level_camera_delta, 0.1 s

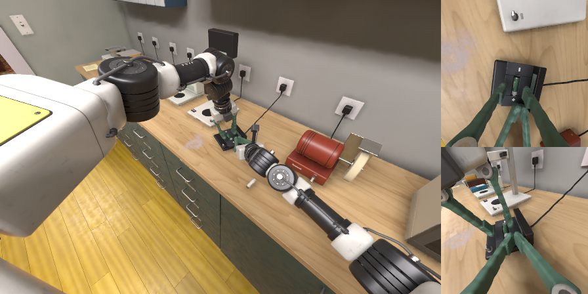R 81 523 589, -23 40 89, 97 0 25, 0. L 37 507 622, 17 97 17, 89 -23 40, 37. Camera 565, 0 69 72, 100 0 0

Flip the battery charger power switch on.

R500504500500500500500 L496499492502499503500
